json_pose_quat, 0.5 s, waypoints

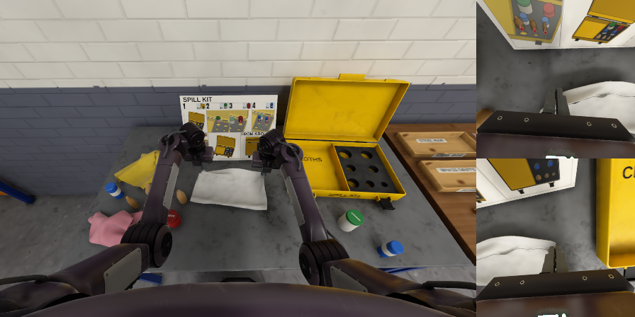R 563 -108 76, 9 1 -100, -9 -100 -1, 2. L 592 149 77, 9 -2 -100, -9 -100 1, 2. Base. Head 0 52. Camera 133 0 716, 62 0 -79, 0 -100 0
{"right": {"position": [0.563, -0.108, 0.076], "rotation": [0.005, -0.998, 0.045, -0.045], "gripper": 0.002}, "left": {"position": [0.592, 0.149, 0.077], "rotation": [0.008, 0.998, -0.047, 0.044], "gripper": 0.002}, "base": [0.000, 0.000, 0.000], "head": [0.000, 0.899]}

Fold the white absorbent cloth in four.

{"right": {"position": [0.561, -0.110, 0.145], "rotation": [0.018, -0.990, 0.021, -0.137], "gripper": 0.000}, "left": {"position": [0.578, 0.150, 0.146], "rotation": [0.024, 0.990, 0.025, 0.133], "gripper": 0.005}}
